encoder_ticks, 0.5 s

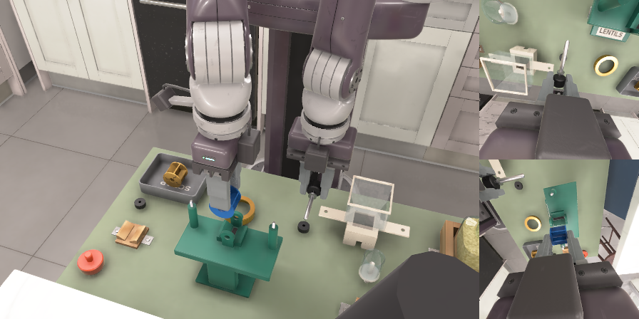R joints -22 42 27 70 0 43 -68, 499 -16 176, -1 -1 -100, 100 -1 -1, 32. L joints -16 37 32 102 0 10 15, 381 98 101, -1 0 -100, -1 -100 0, 23. Torso joints 676. Base. Camera 902 146 647, -69 -24 -69, -32 95 -1
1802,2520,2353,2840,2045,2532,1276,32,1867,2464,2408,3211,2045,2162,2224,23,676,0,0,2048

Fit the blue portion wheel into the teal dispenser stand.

1793,2556,2358,2820,2051,2508,1281,24,1867,2463,2408,3211,2047,2162,2222,0,676,0,0,2048
